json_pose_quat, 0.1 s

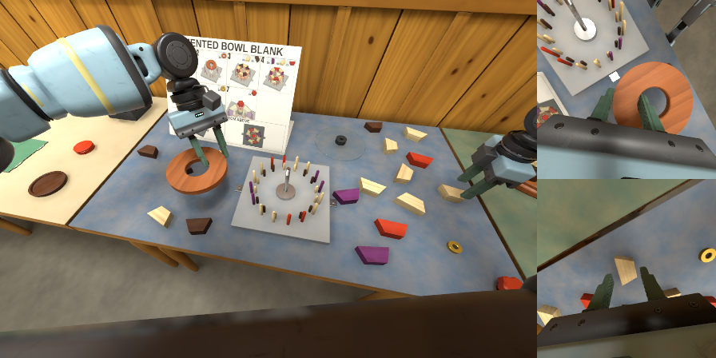R 455 -535 54, 0 0 -100, -88 47 -1, 47. L 542 103 118, -32 -19 -93, -52 85 1, 43. Base. Head -4 53. Camera 206 -5 459, 60 -4 -80, -7 -100 0
{"right": {"position": [0.455, -0.535, 0.054], "rotation": [0.001, -0.515, 0.857, -0.002], "gripper": 0.047}, "left": {"position": [0.542, 0.103, 0.118], "rotation": [0.185, 0.267, -0.945, 0.049], "gripper": 0.043}, "base": [0.000, 0.000, 0.000], "head": [-0.070, 0.920]}

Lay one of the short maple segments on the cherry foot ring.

{"left": {"position": [0.539, 0.042, 0.133], "rotation": [0.182, 0.319, -0.928, 0.059], "gripper": 0.033}, "head": [-0.067, 0.919]}
